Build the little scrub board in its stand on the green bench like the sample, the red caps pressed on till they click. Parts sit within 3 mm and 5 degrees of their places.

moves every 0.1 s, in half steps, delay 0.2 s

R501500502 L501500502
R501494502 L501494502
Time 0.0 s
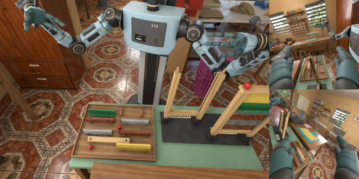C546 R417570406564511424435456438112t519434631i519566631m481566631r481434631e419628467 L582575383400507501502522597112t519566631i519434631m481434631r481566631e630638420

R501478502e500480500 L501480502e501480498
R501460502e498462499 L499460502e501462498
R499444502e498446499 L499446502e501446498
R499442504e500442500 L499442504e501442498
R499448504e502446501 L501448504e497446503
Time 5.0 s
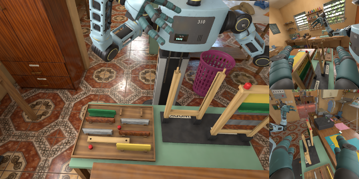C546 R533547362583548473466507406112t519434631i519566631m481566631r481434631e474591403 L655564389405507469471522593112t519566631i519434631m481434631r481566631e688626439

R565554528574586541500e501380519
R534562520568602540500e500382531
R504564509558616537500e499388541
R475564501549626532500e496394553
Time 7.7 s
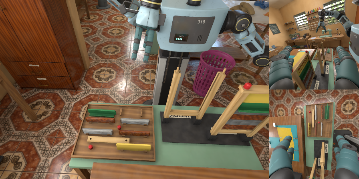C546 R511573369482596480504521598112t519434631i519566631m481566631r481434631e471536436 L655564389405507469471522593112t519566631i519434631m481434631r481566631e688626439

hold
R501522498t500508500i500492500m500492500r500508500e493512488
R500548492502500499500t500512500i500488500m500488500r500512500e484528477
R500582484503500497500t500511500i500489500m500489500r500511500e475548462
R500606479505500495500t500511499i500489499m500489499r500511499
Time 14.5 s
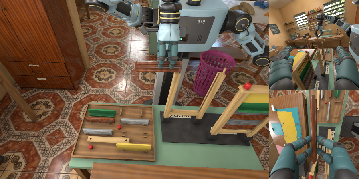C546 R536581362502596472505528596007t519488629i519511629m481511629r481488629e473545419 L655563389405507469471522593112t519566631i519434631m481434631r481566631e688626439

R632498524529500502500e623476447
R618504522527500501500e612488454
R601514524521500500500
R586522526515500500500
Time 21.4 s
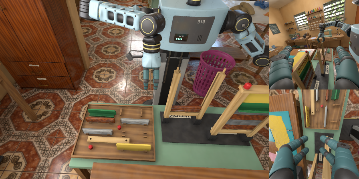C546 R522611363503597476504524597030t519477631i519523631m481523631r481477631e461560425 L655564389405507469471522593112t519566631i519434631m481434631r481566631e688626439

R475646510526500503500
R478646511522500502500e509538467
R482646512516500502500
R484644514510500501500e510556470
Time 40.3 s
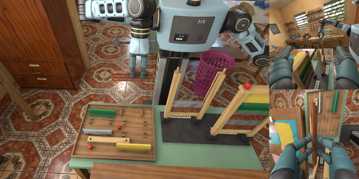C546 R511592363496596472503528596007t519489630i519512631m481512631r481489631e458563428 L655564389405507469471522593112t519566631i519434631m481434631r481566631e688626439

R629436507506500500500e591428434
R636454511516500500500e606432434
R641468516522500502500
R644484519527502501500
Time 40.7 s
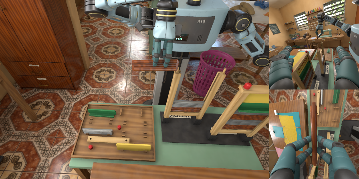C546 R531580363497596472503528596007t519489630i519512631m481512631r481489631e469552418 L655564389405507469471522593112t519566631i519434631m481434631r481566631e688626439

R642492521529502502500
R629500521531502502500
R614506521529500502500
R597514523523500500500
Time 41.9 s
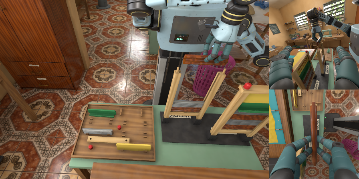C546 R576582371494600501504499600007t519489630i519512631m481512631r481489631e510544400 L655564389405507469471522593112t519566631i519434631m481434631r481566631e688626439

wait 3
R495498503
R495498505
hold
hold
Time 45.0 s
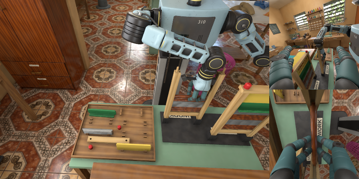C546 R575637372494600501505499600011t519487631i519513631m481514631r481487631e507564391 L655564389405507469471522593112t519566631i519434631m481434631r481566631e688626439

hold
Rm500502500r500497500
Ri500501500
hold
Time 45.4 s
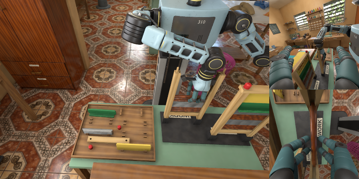C546 R575638372494600501505499600023t519481631i519519631m481520631r481480631e507564391 L655564389405507469471522593112t519566631i519434631m481434631r481566631e688626439

hold
R498472501
R498442501
R497404503
R497378503
R497360503
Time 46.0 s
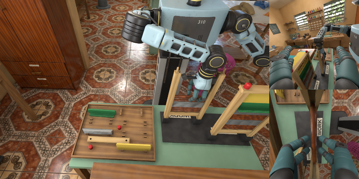C546 R575634372494600501505499600023t519480631i519520631m481519631r481480631e506563391 L655564389405507469471522593112t519566631i519434631m481434631r481566631e688626439

R497350503
R499348504
R495348503t500497500i500504500m500504500r500497500
R483354502
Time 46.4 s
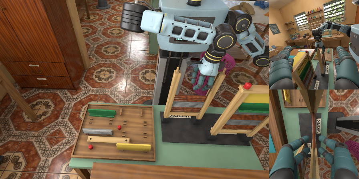C546 R575614372494600501505500600023t519480631i519520631m481519631r481480631e505555394 L655564389405507469471522593112t519566631i519434631m481434631r481566631e688626439

R461366498498500501500i500503500m500503500r500497500e491450533
R424402489488500499500
R389442482480498499500
R363476477472498496500
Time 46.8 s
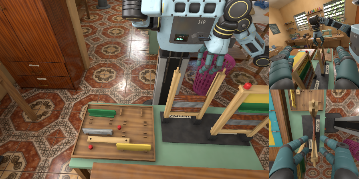C546 R573590371494600501505500600029t519478631i519523631m481523631r481478631e506547399 L655564389405507469471522593112t519566631i519434631m481434631r481566631e688626439

R352494473468498497500
R350506473468498497500
R352516473469498498500
R355532476471498498500
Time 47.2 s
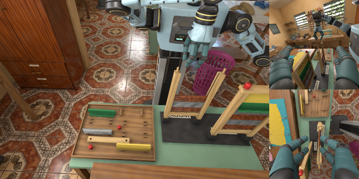C546 R554583367496599487504513599030t519477631i519523631m481523631r481477631e489546406 L655564389405507469471522593112t519566631i519434631m481434631r481566631e688626439

R359548477477498500500
R365566479487500501500e413564567
R375582480499500502500
R384596482510502503500
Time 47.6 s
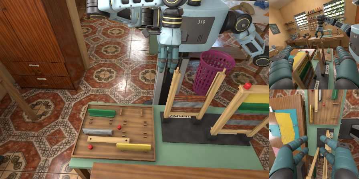C546 R529588362498595470503530595030t519477631i519523631m481523631r481477631e465557420 L655564389405507469471522593112t519566631i519434631m481434631r481566631e688626439

R392606485513502504500
R398612486513502504500
R400614487513502504500
R400614487515500504500
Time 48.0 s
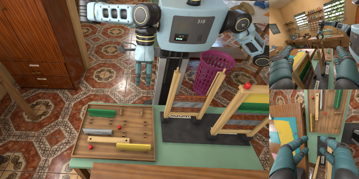C546 R512601359498596473504527596030t519477631i519523631m481523631r481477631e459564426 L655564389405507469471522593112t519566631i519434631m481434631r481566631e688626439

R399614489517500505500
R400614487518500503500
R402616487518502503500e495526503
R404618486520502503500e503520488
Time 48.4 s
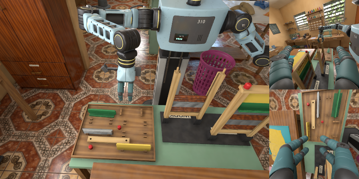C546 R494622357496598483503517598030t519477631i519523631m481523631r481477631e455574431 L655564389405507469471522593112t519566631i519434631m481434631r481566631e688626439

R408618487520502503500
R414622489515502504500
R420626490512500503500
R427630492507500504500
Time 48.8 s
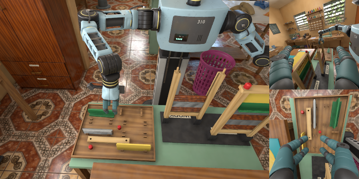C546 R480639355495600493504507600030t519477631i519523631m481523631r481477631e455576429 L655564389405507469471522593112t519566631i519434631m481434631r481566631e688626439

R438628493505500504500
R454608495
R468582497502500501500
R484548500
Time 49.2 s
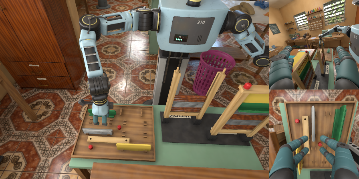C546 R468659353494600500504501600030t519477631i519523631m481523631r481477631e456582425 L655563389405507469471522593112t519566631i519434631m481434631r481566631e688626439

hold
R498508501
hold
hold
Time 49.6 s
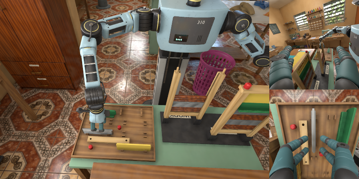C546 R464670353494600501504499600030t519477631i519523631m481523631r481477631e458585423 L655564389405507469471522593112t519566631i519434631m481434631r481566631e688626439

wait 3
R502498501
R504498501
hold
hold
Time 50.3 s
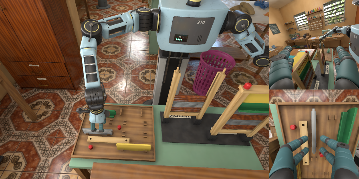C546 R464670353494600500504500600030t519477631i519523631m481523631r481477631e458585423 L655563389405507469471522593112t519566631i519434631m481434631r481566631e688626439

hold
hold
R500518500499502502500
R502538501t500504500i500495500m500495500r500505500
R502554501t500507498i500488496m500489496r500512496
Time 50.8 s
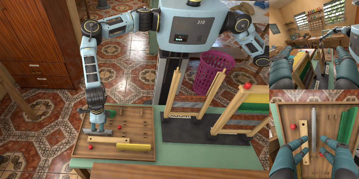C546 R464671353493600500505500600030t519477631i519523631m481523631r481477631e458585422 L655563389405507469471522593112t519566631i519434631m481434631r481566631e688626439

R502556501t500503500i500496500m500496500r500504500
R499548502t500508498i500487496m500487496r500513496
R499536502t500498501i500502501m500502501r500498501e511512484
R499522502t500498501i500504501r500496501e510502488
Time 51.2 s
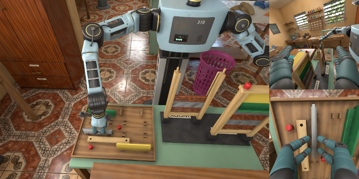C546 R465678352493600501505500600018t519482630i519516630m481516630r481484630e459588420 L655564389405507469471522593112t519566631i519434631m481434631r481566631e688626439

Ri500506502m500506502r500494502e507498491
Rm500503501r500497501
Rt500504500i500496500m500497500r500504500
Ri500495500m500496500r500505500
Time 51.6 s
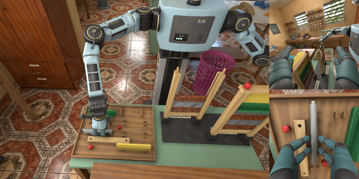C546 R465682352493600501505500600020t519482631i519518631m481518631r481482631e461589418 L655564389405507469471522593112t519566631i519434631m481434631r481566631e688626439

Rt500505500i500495500m500496500r500505500
Rt500504500i500495500m500496500r500505500
Rt500502500i500495500m500496500r500505500
Rt500504498i500493497m500494498r500507497
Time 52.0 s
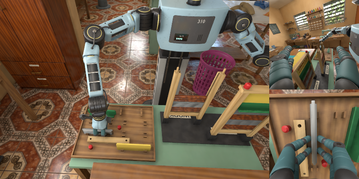C546 R465682352493600500505500600012t519486631i519514631m481515631r481486631e461588418 L655564389405507469471522593112t519566631i519434631m481434631r481566631e688626439

Rt500515493i500477488m500478489r500523488
Rt500524486i500464476m500465477r500535476
Rt500527484i500461471m500462472r500538472
Rt500526485m500463473
Rt500525485
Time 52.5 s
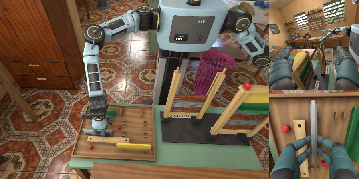C546 R465682352493600500505500600007t519489630i519512631m481512630r481489630e461589418 L655564389405507469471522593112t519566631i519434631m481434631r481566631e688626439

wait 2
R499480502
R499458502
R499426502
R501402502
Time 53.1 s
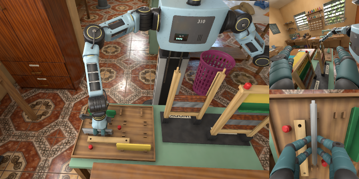C546 R465681352493600500505500600007t519489630i519512631m481512630r481489630e461588418 L655564389405507469471522593112t519566631i519434631m481434631r481566631e688626439

R509380505
R519368505498500501500
R529360508494500500500
R537358510492500500500
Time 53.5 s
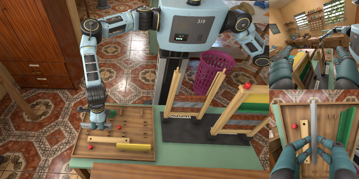C546 R465665352493600500505501600007t519489630i519512631m481512630r481489630e458584422 L655563389405507469471522593112t519566631i519434631m481434631r481566631e688626439

R547358511492500498500
R557362512492500498500
R567368514490498499500
R577374515486498498500
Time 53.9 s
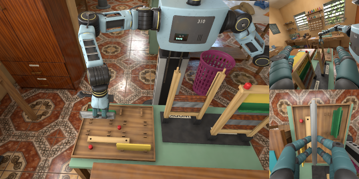C546 R471643353493600495505505600007t519489630i519512631m481512630r481489630e455578429 L655563389405507469471522593112t519566631i519434631m481434631r481566631e688626439

R586380518484498498500e502466507
R593384517482498497500
R597388519484498498500
R598390519484498498500
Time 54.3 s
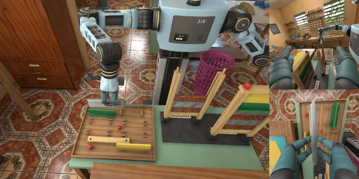C546 R484623355494599487504513599007t519489630i519512631m481512630r481489630e454574431 L655564389405507469471522593112t519566631i519434631m481434631r481566631e688626439

R600390520486498498500
R600390520486498498500
R601390518487498496500t500524486m500463473
R603392518487498496500
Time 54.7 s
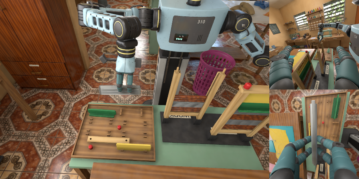C546 R499605357494597478503522597007t519489630i519512631m481512630r481489630e456568430 L655563389405507469471522593112t519566631i519434631m481434631r481566631e688626439

R609398520488500497500e546436463
R614408521490500497500e557430458
R623422522498500499500e572428449
R631436522508500500500e589432442
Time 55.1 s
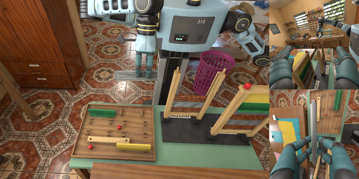C546 R518586360496595470503530595007t519489630i519512631m481512630r481489630e464557422 L655564389405507469471522593112t519566631i519434631m481434631r481566631e688626439

R637454521516500500500e603438435
R641468523523500500500e616446435
R643482523527502501500e625456437
R643492523531502502500
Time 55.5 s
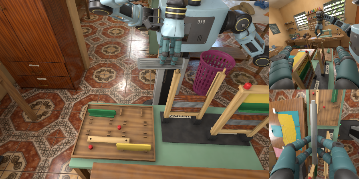C546 R537578363495597475503525597007t519489630i519512631m481512630r481489630e474548415 L655564389405507469471522593112t519566631i519434631m481434631r481566631e688626439

R631500522531502502500
R614506521531502502500
R597514523523500500500
R584520525516500500500
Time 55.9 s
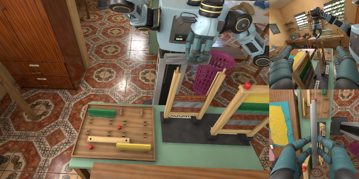C546 R560577366493599491504509599007t519489630i519512631m481512630r481489630e495542405 L655564389405507469471522593112t519566631i519434631m481434631r481566631e688626439

R567524527511500499500
R551526525
R530520519
hold
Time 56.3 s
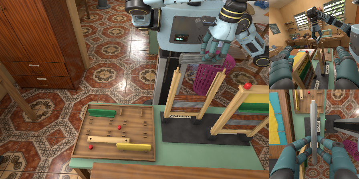C546 R573580370492600501504499600007t519489630i519512631m481512630r481489630e509543401 L655564389405507469471522593112t519566631i519434631m481434631r481566631e688626439

hold
R499500504
hold
hold
hold
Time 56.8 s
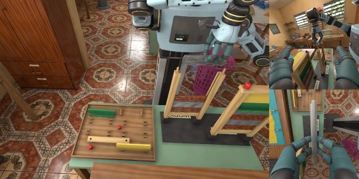C546 R576582371493600502504498600007t519489630i519512631m481512630r481489630e511543400 L655564389405507469471522593112t519566631i519434631m481434631r481566631e688626439

hold
R495498503
hold
hold
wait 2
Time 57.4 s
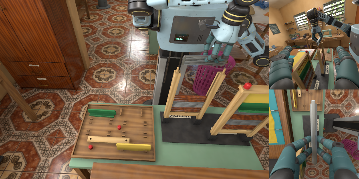C546 R576582371493600502504498600007t519489630i519512631m481512630r481489630e511543400 L655564389405507469471522593112t519566631i519434631m481434631r481566631e688626439

R497514503500502500500
R496528505t500524487i500461470
R497542503
R497548503
R497546503
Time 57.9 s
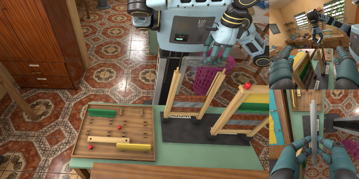C546 R576586371493600502505499600007t519489630i519511631m481512630r481489630e510544399 L655564389405507469471522593112t519566631i519434631m481434631r481566631e688626439

R497540503
R497540503
R497546503
R497568503
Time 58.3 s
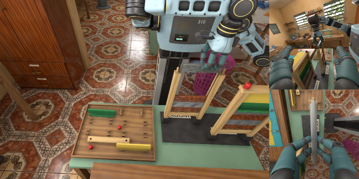C546 R576592371493600502505498600007t519489630i519511631m481512630r481489630e509546398 L655564389405507469471522593112t519566631i519434631m481434631r481566631e688626439

R497592503
R495616503e493536481
R495626503
R497618503
